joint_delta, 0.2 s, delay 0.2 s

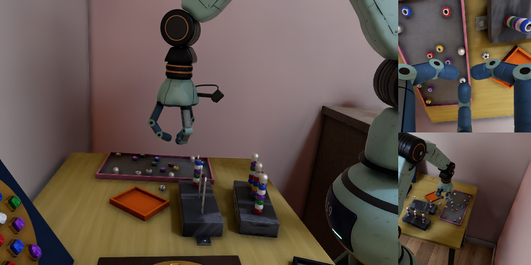R joints 6 22 110 1 40 -70, 438 -47 925, -2 0 -100, 45 90 -1, 19, tips 0 -17 133, 15 8 133, -15 9 133. Torso joints 271. Base. Camera 343 601 1150, 6 -95 -29, -99 -9 9

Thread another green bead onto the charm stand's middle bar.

R554624382506490516501t500500500i500500500m500500500 B500500500
